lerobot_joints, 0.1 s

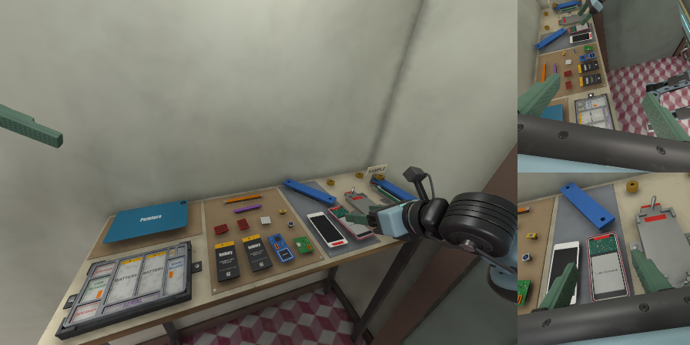R joints 63 63 -21 129 -130 68 33, 555 -310 63, 78 20 -59, 26 -97 1, 71. L joints 108 59 -25 111 -51 91 -39, 404 227 298, 8 -81 -58, -95 12 -29, 110. Torso joints 343. Base. Camera 225 -9 386, 87 -9 -49, -10 -100 0
{"right_j1.pos": 62.6, "right_j2.pos": 63.3, "right_j3.pos": -21.4, "right_j4.pos": 128.5, "right_j5.pos": -130.0, "right_j6.pos": 67.7, "right_j7.pos": 32.7, "right_grip.pos": 65, "left_j1.pos": 107.6, "left_j2.pos": 59.1, "left_j3.pos": -25.3, "left_j4.pos": 111.0, "left_j5.pos": -50.9, "left_j6.pos": 90.7, "left_j7.pos": -39.0, "left_grip.pos": 100, "t1.pos": 343.0, "forward.pos": 0.0, "left.pos": 0.0, "turn_left.pos": 0.0}

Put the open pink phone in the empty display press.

{"right_j1.pos": 62.0, "right_j2.pos": 60.8, "right_j3.pos": -23.0, "right_j4.pos": 126.5, "right_j5.pos": -133.0, "right_j6.pos": 66.3, "right_j7.pos": 32.0, "right_grip.pos": 65, "left_j1.pos": 107.6, "left_j2.pos": 59.1, "left_j3.pos": -25.3, "left_j4.pos": 111.0, "left_j5.pos": -50.9, "left_j6.pos": 90.7, "left_j7.pos": -39.0, "left_grip.pos": 100, "t1.pos": 343.0, "forward.pos": 0.1, "left.pos": 0.2, "turn_left.pos": 0.0}
